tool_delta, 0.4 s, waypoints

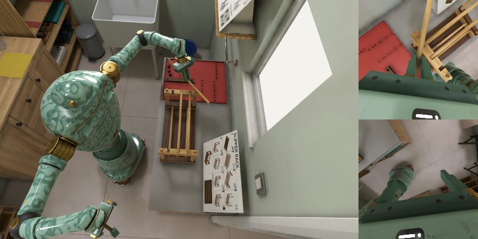R -278 987 -11, 0 100 0, -35 0 -94, 110. L 82 1014 759, 29 88 -37, -80 1 -61, 12. Base. Camera 1297, 3 90 43, 100 -3 0

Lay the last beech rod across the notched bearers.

R500500500500500500500 L569631536477500542488 B500500500
